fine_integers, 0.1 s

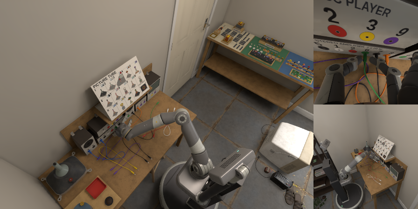R 773 159 65, 67 -15 -73, 0 -98 20, 20, tips 0 -23 176, 30 125 156, 0 20 178, -30 125 156. Camera 117 593 1460, 33 -49 -81, -77 -63 7
77286,15912,6458,27546,1042,10511,1975,0,-2272,17562,3034,12490,15648,0,2033,17811,-3034,12513,15647

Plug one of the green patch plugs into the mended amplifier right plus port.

77485,15710,5344,27540,1059,10541,1999,0,-2285,17552,3034,12561,15658,0,2041,17748,-3034,12523,15638
